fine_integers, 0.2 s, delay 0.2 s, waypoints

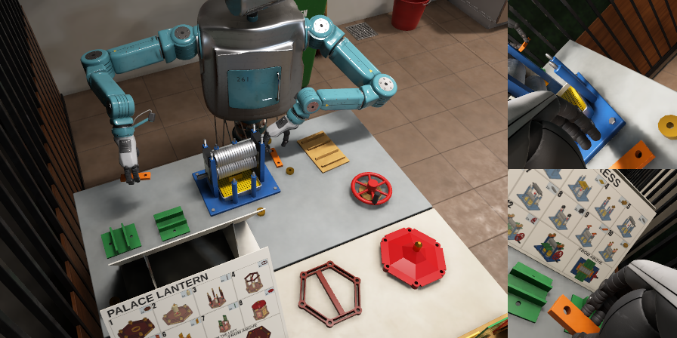R 533 -420 170, 0 -1 -100, 100 -2 0, 19, tips 15 29 124, 21 62 125, 4 63 125. L 368 51 68, 0 0 -100, -22 98 0, 41, tips 15 -19 125, 22 -75 125, 4 -75 125. Base. Camera 1457 -159 1246, -64 8 -76, 12 99 0
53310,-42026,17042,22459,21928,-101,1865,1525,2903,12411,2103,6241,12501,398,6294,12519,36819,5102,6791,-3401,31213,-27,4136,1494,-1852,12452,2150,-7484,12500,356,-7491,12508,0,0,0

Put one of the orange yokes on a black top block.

52364,-35738,20885,15980,27140,32,410,1730,4895,11771,2041,5007,12080,425,5635,12276,36845,5087,6805,-3399,31210,-30,4146,1508,-1810,12452,2148,-7497,12500,359,-7497,12504,-8,24,2
